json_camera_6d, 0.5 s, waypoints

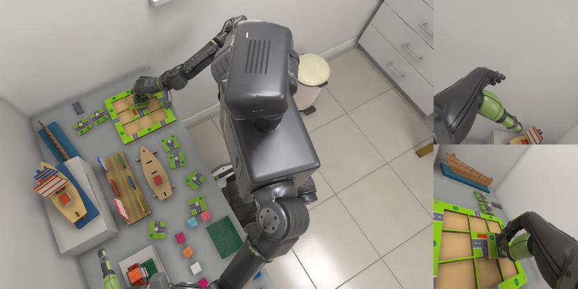R -320 -195 1228, -37 29 88, -93 -20 -33, 7, tips 15 35 124, 24 56 125, 6 58 125, -10 41 58, -21 40 53. L -273 259 567, -76 -44 48, 65 -56 51, 96, tips 15 12 123, 21 -106 124, 4 -106 125, -13 -107 122, -28 -104 102. Base. Camera 1136, 0 -38 -93
{"right": {"position": [-0.320, -0.195, 1.228], "rotation": [-0.076, 0.935, -0.345, -0.925, -0.195, -0.326], "gripper": 0.007, "thumb": [0.015, 0.035, 0.124], "index": [0.024, 0.056, 0.125], "middle": [0.006, 0.058, 0.125], "ring": [-0.010, 0.041, 0.058], "little": [-0.021, 0.040, 0.053]}, "left": {"position": [-0.273, 0.259, 0.567], "rotation": [-0.046, -0.703, -0.709, 0.649, -0.561, 0.514], "gripper": 0.096, "thumb": [0.015, 0.012, 0.123], "index": [0.021, -0.106, 0.124], "middle": [0.004, -0.106, 0.125], "ring": [-0.013, -0.107, 0.122], "little": [-0.028, -0.104, 0.102]}, "base": [0.000, 0.000, 0.000]}

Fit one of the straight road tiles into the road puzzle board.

{"right": {"position": [-0.279, -0.197, 1.239], "rotation": [0.044, 0.944, -0.326, -0.919, -0.090, -0.384], "gripper": 0.000, "thumb": [0.016, 0.044, 0.122], "index": [0.023, 0.052, 0.124], "middle": [0.007, 0.055, 0.124], "ring": [-0.010, 0.042, 0.056], "little": [-0.022, 0.042, 0.051]}, "left": {"position": [-0.273, 0.259, 0.567], "rotation": [-0.046, -0.703, -0.710, 0.649, -0.562, 0.514], "gripper": 0.096, "thumb": [0.015, 0.012, 0.123], "index": [0.021, -0.106, 0.124], "middle": [0.004, -0.106, 0.125], "ring": [-0.013, -0.107, 0.122], "little": [-0.028, -0.104, 0.102]}, "base": [0.000, 0.000, 0.000]}
